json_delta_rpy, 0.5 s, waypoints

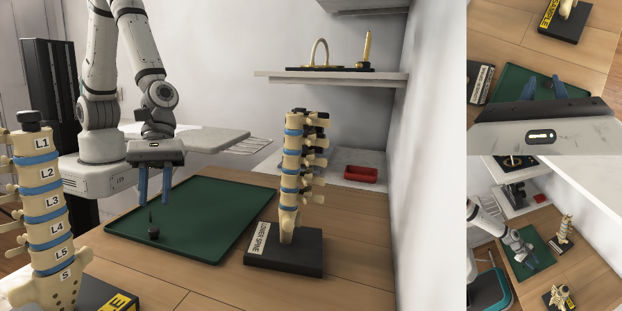R 501 -266 913, 30 -51 -81, -90 -44 -5, 34. Camera 875 -694 1163, -41 87 -28, 90 43 1

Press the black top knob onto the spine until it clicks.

{"arm": {"position": {"x": -5.7, "y": -1.3, "z": -30.1}, "rotation": {"roll": -0.5, "pitch": 3.2, "yaw": -3.7}}}
